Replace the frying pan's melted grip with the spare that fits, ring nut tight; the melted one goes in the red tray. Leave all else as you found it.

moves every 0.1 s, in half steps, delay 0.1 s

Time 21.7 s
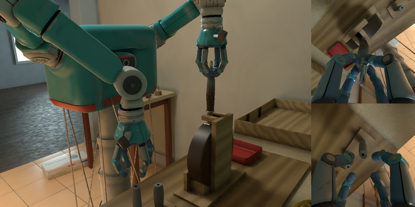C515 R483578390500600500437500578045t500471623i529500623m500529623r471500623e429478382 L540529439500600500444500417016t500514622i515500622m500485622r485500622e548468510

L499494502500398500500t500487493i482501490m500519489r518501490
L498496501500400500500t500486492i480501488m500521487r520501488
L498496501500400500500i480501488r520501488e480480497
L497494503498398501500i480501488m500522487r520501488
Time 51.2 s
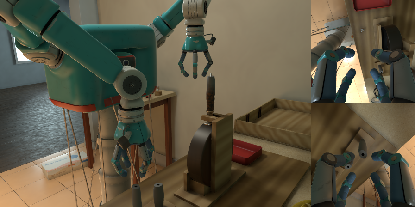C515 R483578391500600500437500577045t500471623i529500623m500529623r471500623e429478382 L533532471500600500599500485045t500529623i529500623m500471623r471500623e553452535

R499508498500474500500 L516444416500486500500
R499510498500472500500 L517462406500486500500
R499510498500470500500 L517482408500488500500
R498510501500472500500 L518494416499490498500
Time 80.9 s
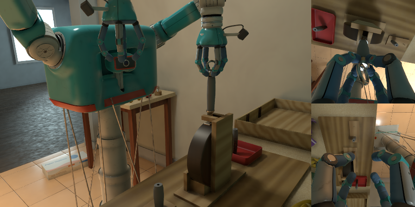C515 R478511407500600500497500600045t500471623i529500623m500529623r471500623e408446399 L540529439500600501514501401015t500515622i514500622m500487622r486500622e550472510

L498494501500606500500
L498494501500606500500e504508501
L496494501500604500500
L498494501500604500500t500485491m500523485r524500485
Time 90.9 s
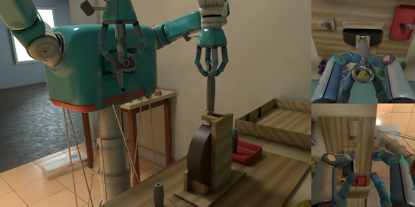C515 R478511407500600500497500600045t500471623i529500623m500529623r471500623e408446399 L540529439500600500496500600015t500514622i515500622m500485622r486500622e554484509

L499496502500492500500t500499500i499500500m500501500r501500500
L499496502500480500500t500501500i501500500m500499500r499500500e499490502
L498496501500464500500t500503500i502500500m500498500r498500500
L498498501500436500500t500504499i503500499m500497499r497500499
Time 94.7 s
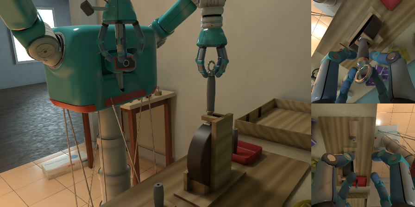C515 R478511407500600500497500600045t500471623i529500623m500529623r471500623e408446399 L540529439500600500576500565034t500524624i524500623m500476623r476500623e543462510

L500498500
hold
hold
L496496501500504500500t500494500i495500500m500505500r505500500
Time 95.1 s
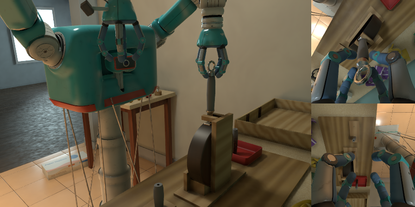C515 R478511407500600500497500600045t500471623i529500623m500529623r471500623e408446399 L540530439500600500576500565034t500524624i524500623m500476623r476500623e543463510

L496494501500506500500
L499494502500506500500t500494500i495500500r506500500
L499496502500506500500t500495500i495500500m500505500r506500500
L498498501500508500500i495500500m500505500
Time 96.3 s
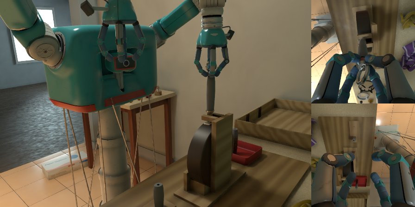C515 R478511407500600500497500600045t500471623i529500623m500529623r471500623e408446399 L540529439500600500598500480016t500514622i515500622m500485622r486500622e547467510

L496494501500602500500i483500490r517500490
L498494501500604500500t500488493
L499494502500604500500t500487493i482500490m500517490
L499494502500604500500
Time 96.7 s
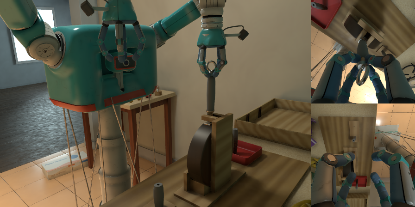C515 R478511407500600500497500600045t500471623i529500623m500529623r471500623e408446399 L540530439500600500555500417015t500514622i515500622m500485622r486500622e549470510

L497494503500602500500
L497494503499602498500
L499494502499604498500
L499494502500604500500
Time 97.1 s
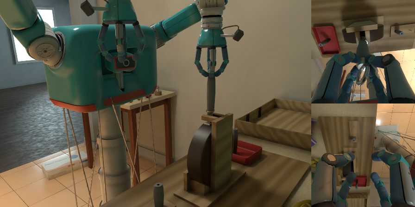C515 R478511407500600500497500600045t500471623i529500623m500529623r471500623e408446399 L540530439500600500481500402015t500514622i515500622m500485622r486500622e551474510

L498494501500602500500
L498494501500602500500e499504498
L499494502500602500500
L499494502499604498500
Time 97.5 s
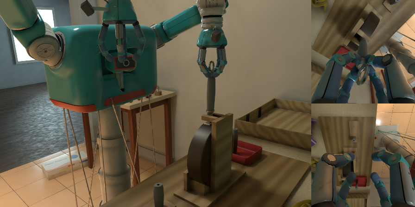C515 R478511407500600500497500600045t500471623i529500623m500529623r471500623e408446399 L540530439500600500417500444015t500514622i515500622m500485622r486500622e552477510

L498494501499604498500
L498494501500602500500
L498494501500602500500
L498494501500604500500
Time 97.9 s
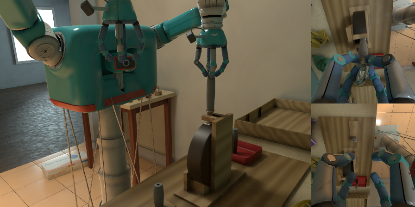C515 R478511407500600500497500600045t500471623i529500623m500529623r471500623e408446399 L540530439500600500402500518015t500514622i515500622m500485622r486500622e553480509

L498494501499604498500
L498494501499602498500
L499494502499602498500
L499494502500604500500
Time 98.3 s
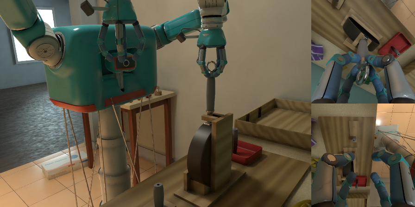C515 R478511407500600500497500600045t500471623i529500623m500529623r471500623e408446399 L540530439500600500443500582015t500514622i515500622m500485622r486500622e554482509

L498494501502596499500
L498494501500560500500
L497494503500522500500
hold
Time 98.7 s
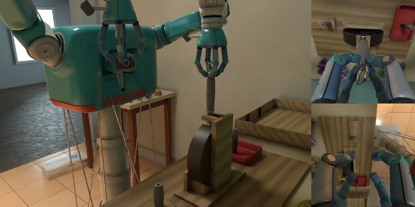C515 R478511407500600500497500600045t500471623i529500623m500529623r471500623e408446399 L540530439499600500495500600015t500514622i515500622m500485622r486500622e554485508

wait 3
L496492501
L496490501
hold
hold
L497492503499498498500t500493497i491500496m500509496r509500496
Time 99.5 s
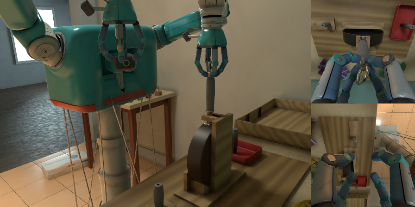C515 R478511407500600500497500600045t500471623i529500623m500529623r471500623e408446399 L539530439500600500496500600015t500514622i515500622m500485622r486500622e554484508

L496494501499492498500t500499500i499500500m500501500r501500500
L496494501498480501500t500501500i501500500m500499500r499500500
L499494502498464501500t500502499i502500499m500497499r498500499
L499496502500434500500t500503499i503500499m500497499r497500499
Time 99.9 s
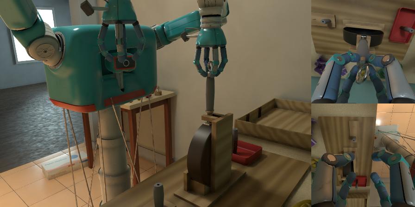C515 R478511407500600500497500600045t500471623i529500623m500529623r471500623e408446399 L539529439500600500485500599019t500516623i517500623m500483622r484500623e554484508

L499498502500406500500t500507500i506500500m500494500r494500500
L498498501500394500500t500507501i507500501m500493501r493500501e496486501
L498498501501392502500i505500501m500496501
L498498501501390502500
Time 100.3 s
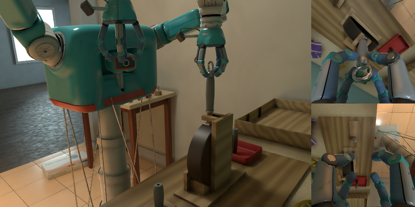C515 R478511407500600500497500600045t500471623i529500623m500529623r471500623e408446399 L539529439500600500424500565032t500522623i523500623m500477622r478500623e554482509

L501498502500390500500t500501500
L499496502500392500500t500501500
L499498502500392500500
L498498501500392500500r499500500
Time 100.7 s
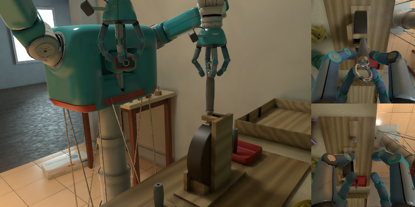C515 R478511407500600500497500600045t500471623i529500623m500529623r471500623e408446399 L539529439500600500401500488034t500524623i524500623m500476623r477500623e553480509

L498498501500390500500e493480504
L498496501498390499500
L499496502499392498500
L499496502500392500500
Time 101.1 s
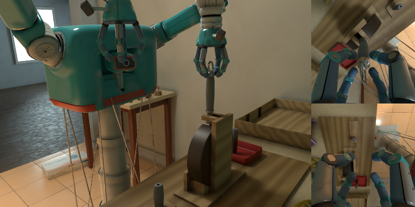C515 R478511407500600500497500600045t500471623i529500623m500529623r471500623e408446399 L539529439500600500441500419034t500524623i524500623m500476623r476500623e552476510

L499498502498390501500
L498496501498390501500
L499496502501390502500
L498498501500392500500
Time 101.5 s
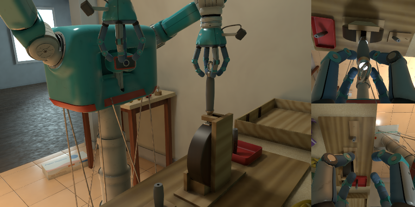C515 R478511407500600500497500600045t500471623i529500623m500529623r471500623e408446399 L539529439500600500520500402034t500524623i524500623m500476623r476500623e551473510

L498498501500392500500
L499498502500392500500
L501496502500390500500
L498496501500390500500e484478501
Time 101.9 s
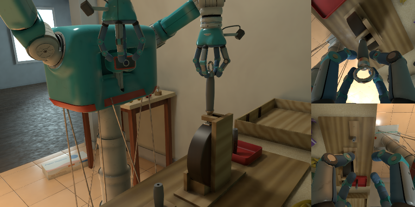C515 R478511407500600500497500600045t500471623i529500623m500529623r471500623e408446399 L539529439500600500586500448034t500524623i524500623m500476623r476500623e549469510

L498496501498392501500
L498496501498392501500
L499498502500398500500
L499498502500436500500
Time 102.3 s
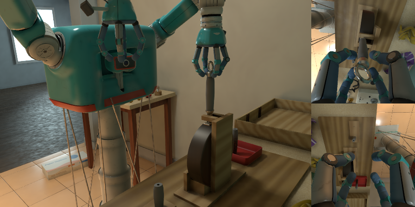C515 R478511407500600500497500600045t500471623i529500623m500529623r471500623e408446399 L539529439500600500596500528034t500524623i524500623m500476623r476500623e545465510

L498498501500478500500
hold
hold
hold
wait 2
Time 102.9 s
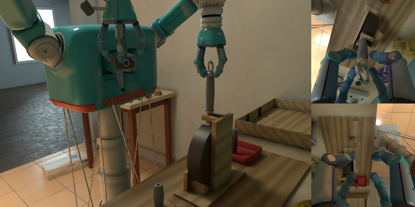C515 R478511407500600500497500600045t500471623i529500623m500529623r471500623e408446399 L539529439500600500589500545034t500524623i524500623m500476623r476500623e544464510

L500500500
hold
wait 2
L499496502500502500500t500495500i497500500m500503500r504500500
L499496502500504500500i496500500m500509500r510500500
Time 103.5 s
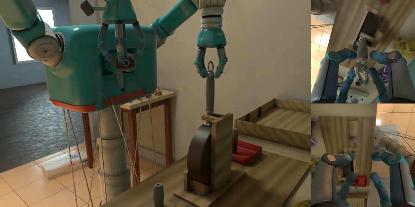C515 R478511407500600500497500600045t500471623i529500623m500529623r471500623e408446399 L539530438500600500589500545034t500524623i524500623m500476623r476500623e544464510

L499496502500506500500t500495500i496500500m500504500r504500500
L499498502500506500500t500495500i496500500m500504500r505500500
L499498502500508500500t500495500i496500500m500504500r504500500
L499496502500514500500i496500500
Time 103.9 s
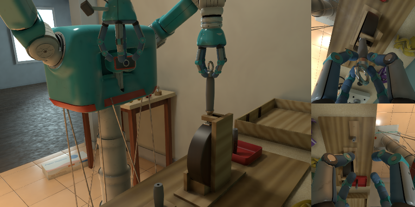C515 R478511407500600500497500600045t500471623i529500623m500529623r471500623e408446399 L539529439500600500591500542024t500518623i520500623m500481623r482500623e545464510

L499496502500530500500t500499499i499500499m500501499r501500499
L499498502500548500500t500496497i494500497m500507496r507500496
L498498501500574500500t500492495i489500494m500513493r512500493
L498496501500596500500t500488494i483500491m500519490r518500490
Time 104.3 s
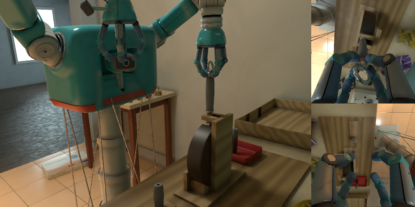C515 R478511407500600500497500600045t500471623i529500623m500529623r471500623e408446399 L539529439500600500598500520019t500515622i517500622m500482623r484500623e546465510

L499496502499604498500t500488494m500518490r518500490
L499496502499606498500t500487493i483500490m500519489r519500489
L499496502500606500500t500488493
L499496502500606500500i484500491m500518490r518500490e506510500
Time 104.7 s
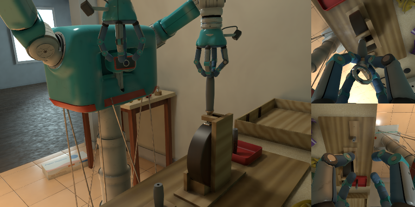C515 R478511407500600500497500600045t500471623i529500623m500529623r471500623e408446399 L539530439500600500585500447015t500513622i515500621m500485622r486500622e549469510

L499496502500606500500
L499496502500606500500
L498494501500606500500
L498494501499606498500
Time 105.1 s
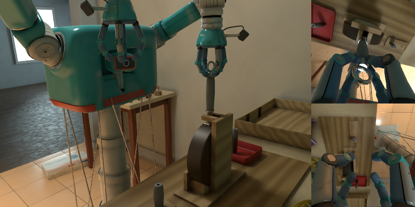C515 R478511407500600500497500600045t500471623i529500623m500529623r471500623e408446399 L539530439499600500521500402015t500513622i515500621m500485622r486500622e550473510

L496496501499608498500
L497496503500608500500
L497496503500606500500t500489494m500517491r517500491
L499494502500606500500
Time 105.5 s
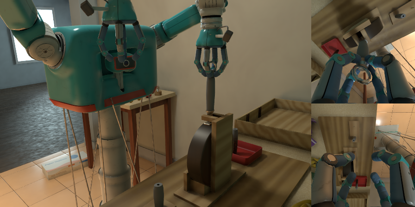C515 R478511407500600500497500600045t500471623i529500623m500529623r471500623e408446399 L539530439500600500443500418015t500513622i515500621m500485622r486500622e552476510

L498494501500606500500
L498496501500606500500
L498496501500606500500
L499496502500606500500
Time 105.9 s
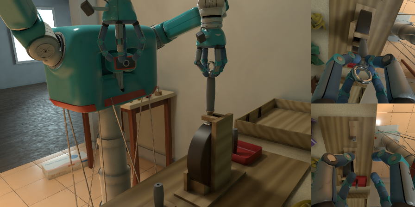C515 R478511407500600500497500600045t500471623i529500623m500529623r471500623e408446399 L539530439500600500401500484015t500513622i515500621m500484622r486500622e553480509

L498494501500606500500i485501492e500502500
L498494501500606500500m500516491r516501491
L496496501499606498500m500516492
L496496501500608500500i485501492r516501491
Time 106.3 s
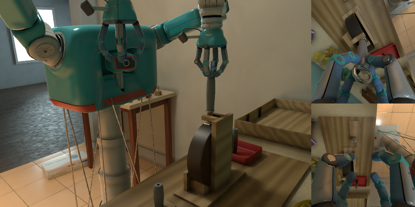C515 R478511407500600500497500600045t500471623i529500623m500529623r471500623e408446399 L539530439500600501420499560015t500513622i515500621m500485622r486500622e554481509

L499496502500608500500i485501492r516501491
L499496502500598500500
L499494502500560500500
L498494501500522500500t500488494i483501491m500518490r518501490
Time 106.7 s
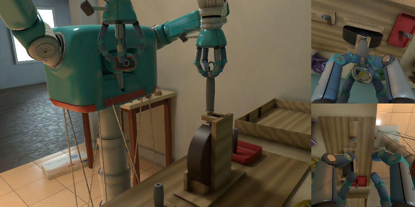C515 R478511407500600500497500600045t500471623i529500623m500529623r471500623e408446399 L539530439500600500486500599015t500513622i515500621m500484622r486500622e554484508

Lt500487492i481501489m500521488r520501488
Lt500485491i479501487m500523486r522501486
Li479501487m500522487r521501487
Lt500486491i480501487m500521487r521501487
Lt500486492i480501488m500521488r520501488
L497492503
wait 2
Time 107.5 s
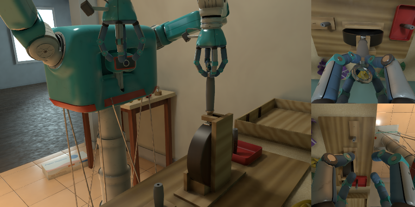C515 R478511407500600500497500600045t500471623i529500623m500529623r471500623e408446399 L539530439500600500495500600015t500513622i514500621m500485622r486500622e554484508

L499494502498498501500t500490494i485501491m500516491r516501491
L499494502498494501500t500496498i495500497m500506497r506500497
L499494502500482500500t500501500i501500500m500499500r499500500
L497494503500466500500t500502500i502500500m500498500r498500500
L497494503500440500500t500503500i503500500m500497500r497500500
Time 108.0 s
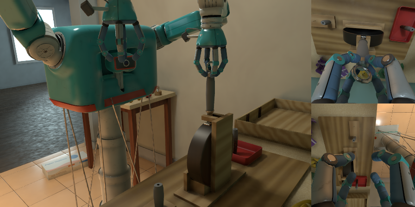C515 R478511407500600500497500600045t500471623i529500623m500529623r471500623e408446399 L539529439500600500488500599017t500514622i516500622m500483622r485500622e554484509

L499496502500416500500t500504500i504500500m500497500r497500500
L498498501500406500500t500507500i507500500m500494500r493500500
L498498501500404500500t500507501i505500501m500495500
L498498501500404500500r495500501
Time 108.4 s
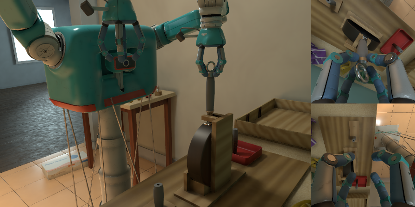C515 R478511407500600500497500600045t500471623i529500623m500529623r471500623e408446399 L539529439500600500436500577026t500519622i520500622m500480623r481500622e554482509

L501498502500404500500
L501498502500404500500i501500501
L498498501500402500500t500501500e495484504
L498496501500404500500
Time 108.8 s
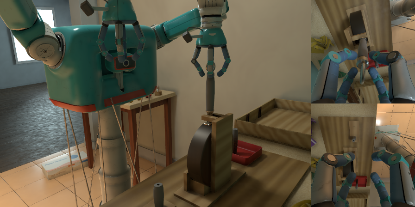C515 R478511407500600500497500600045t500471623i529500623m500529623r471500623e408446399 L539529439500600500401500514034t500523623i523500623m500476623r476500623e554481509

L499496502498404501500
L499498502498404501500
L499498502500404500500
L498496501500404500500
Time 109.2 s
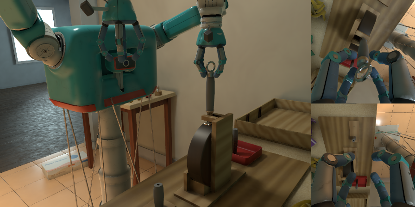C515 R478511407500600500497500600045t500471623i529500623m500529623r471500623e408446399 L539529439500600500417500445035t500524623i524500623m500476623r476500623e553478510

L498494501500410500500
L498486501500444500500
L500476500500480500500
L498474501
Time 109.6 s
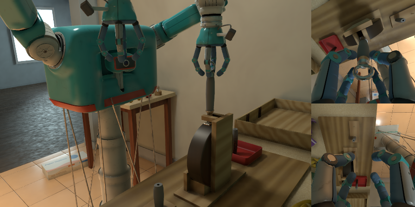C515 R478511407500600500497500600045t500471623i529500623m500529623r471500623e408446399 L539528439500600500463500407035t500524623i524500623m500476623r476500623e551475510

L498476499
L498484501
L498492501
hold
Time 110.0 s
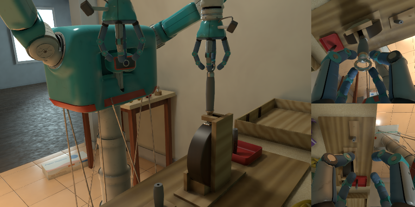C515 R478511407500600500497500600045t500471623i529500623m500529623r471500623e408446399 L539524438500600500464500407035t500524623i524500623m500476623r476500623e550473509

hold
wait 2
L499500502
hold
L500500500
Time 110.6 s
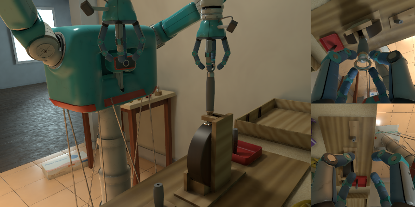C515 R478511407500600500497500600045t500471623i529500623m500529623r471500623e408446399 L539524438500600500464500407035t500524623i524500623m500476623r476500623e550473509

hold
hold
hold
L497496505t500495500i495500500m500504500r505500500
hold
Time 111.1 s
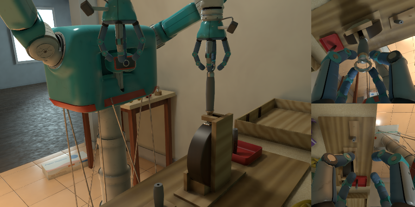C515 R478511407500600500497500600045t500471623i529500623m500529623r471500623e408446399 L539524438500600500464500407035t500524623i524500623m500476623r476500623e550474509

L497496505i495500500r505500500
Lt500495500i494500500m500504500r505500500
Li495500500m500504500r505500500
Lt500495501i494500500r505500500
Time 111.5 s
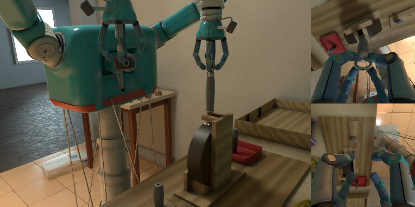C515 R478511407500600500497500600045t500471623i529500623m500529623r471500623e408446399 L539524439500600500464500407026t500519623i519500623m500480623r481500623e551473510

Lt500495500i494500499m500504500r506500499
Lt500495500i494500500m500504501r506500500
Lt500494500i494500500m500504501r505500500
Lt500495500i494500500m500505500r505500500
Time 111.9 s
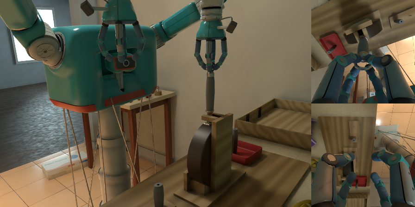C515 R478511407500600500497500600045t500471623i529500623m500529623r471500623e408446399 L539524439500600500464500407015t500513623i513500623m500484623r488500623e551473510

Lt500494500i493500500m500506500r506500500
Lt500494500i493500499m500506500r506500500
Lm500506500r506500500
Lt500495499i497500498m500507499
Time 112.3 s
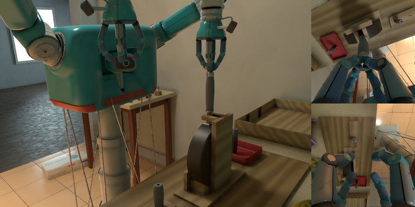C515 R478511407500600500497500600045t500471623i529500623m500529623r471500623e408446399 L539524439500600500464500407005t500508624i508500625m500489624r492500624e551473510

L498498501498506501500t500496498i494500497m500505498r505500498
L498498501498534501500t500486492i480500488m500516490r519500488
L498498501500564500500t500477483i468500475m500529477r531500475
L498498501499578498500t500471476i461500464m500536466r537500464
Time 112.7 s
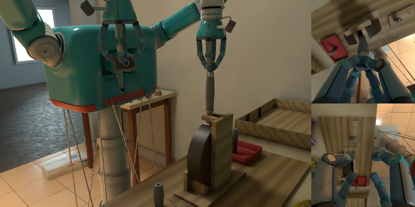C515 R478511407500600500497500600045t500471623i529500623m500529623r471500623e408446399 L539524439500600499454499411003t500507625i508500625m500491625r493500625e551474510

L499498502499580498500r534500467
L499498504500580500500t500472478r531500470
L499498502500580500500e501504498
L498498501500580500500
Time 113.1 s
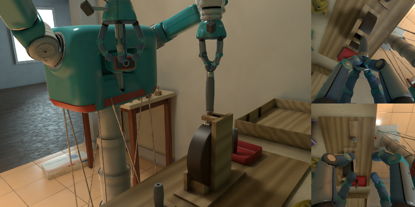C515 R478511407500600500497500600045t500471623i529500623m500529623r471500623e408446399 L539524439500600499412500452002t500506624i507500625m500491625r499500621e552476510

L498498501501582498500
L499498502501582498500
L499498502500582500500i463500465
L499498502500582500500
